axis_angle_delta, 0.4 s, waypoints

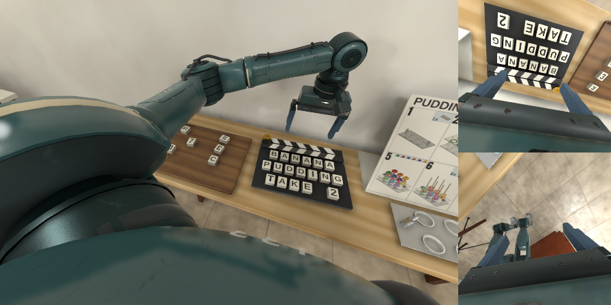R 307 -300 246, 0 1 -100, 0 -100 -1, 110. L 535 173 171, 1 2 -100, -49 87 1, 110. Base. Head 45 47. Camera 86 56 509, 48 48 -73, 70 -71 0

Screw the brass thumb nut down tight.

right position: 0.0 0.0 0.0
left position: 0.0 -0.3 -0.1; rotation: -0.44 0.12 0.89 0.3
base: 0.0 0.0 0.0
